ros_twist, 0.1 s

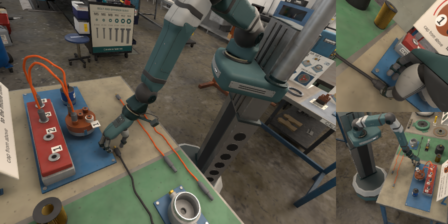R 481 404 860, -1 1 -100, 76 66 0, 29, tips 16 25 124, 22 68 125, 4 69 126. Base. Camera 356 800 1403, -6 -77 -63, -97 -10 21

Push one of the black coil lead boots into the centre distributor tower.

twist: {linear: {x: -0.022, y: 0.005, z: -0.048}, angular: {x: 0.00, y: 0.00, z: 0.00}}
gripper: {position: 0.029}
thumb: {thumb_x: 0.000, thumb_y: 0.000, thumb_z: 0.000}
index: {index_x: 0.000, index_y: 0.000, index_z: 0.000}
middle: {middle_x: 0.000, middle_y: 0.000, middle_z: 0.000}
cmd_vel: {linear: {x: 0.000, y: 0.000}, angular: {z: 0.00}}
